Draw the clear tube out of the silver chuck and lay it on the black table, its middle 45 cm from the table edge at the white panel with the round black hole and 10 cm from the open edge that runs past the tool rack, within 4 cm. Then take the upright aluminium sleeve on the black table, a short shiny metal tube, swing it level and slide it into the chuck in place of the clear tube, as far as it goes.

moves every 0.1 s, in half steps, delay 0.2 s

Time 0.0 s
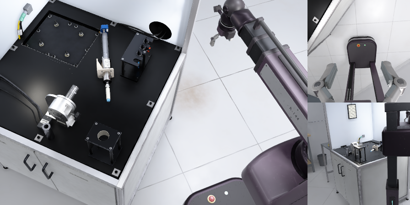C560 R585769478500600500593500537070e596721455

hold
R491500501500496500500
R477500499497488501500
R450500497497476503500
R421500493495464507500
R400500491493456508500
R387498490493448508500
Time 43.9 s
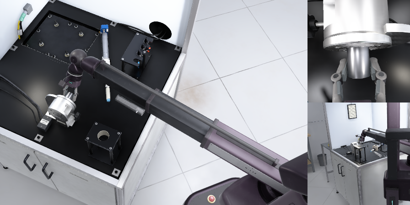C560 R428841449475582449408497540035e462801461

R501498503
hold
R501498503500500500517
R505498513
R512500529501500498500
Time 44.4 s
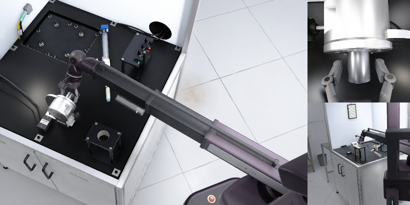C560 R428841448475582448408496539053e462801460

R522500552
R529500570499500497500
R534500581
R533500576499498497500
R525500560499498497500
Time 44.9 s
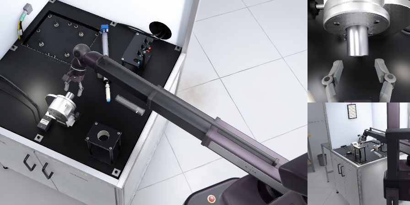C560 R432841459476582448408498540055e466800470

R515500537499500497500
R508500516
hold
hold
R498500499
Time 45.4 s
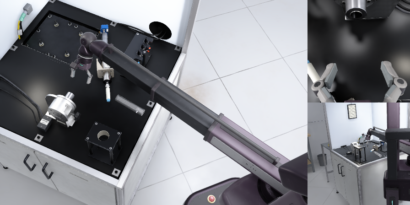C560 R438841472477582447408500539070e470800483

hold
hold
hold
hold
hold
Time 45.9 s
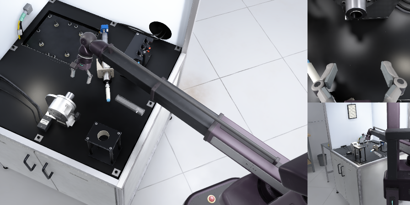C560 R438841472478582447408500539070e470800483

hold
hold
hold
hold
hold
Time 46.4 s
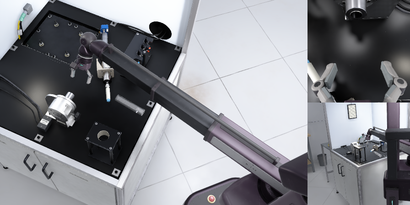C560 R438841472478582447408500539070e470800483

done
